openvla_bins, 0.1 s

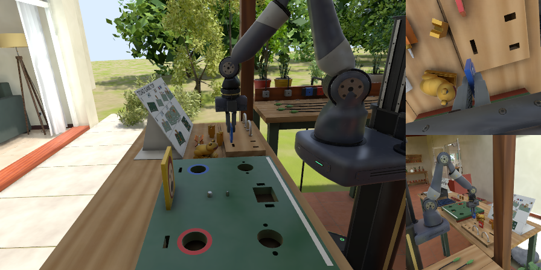R 105 -23 890, 5 94 34, 100 -5 -3, 7. Base. Camera 393, -5 -94 -34

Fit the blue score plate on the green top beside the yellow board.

122 131 111 128 128 128 0 128 128 128
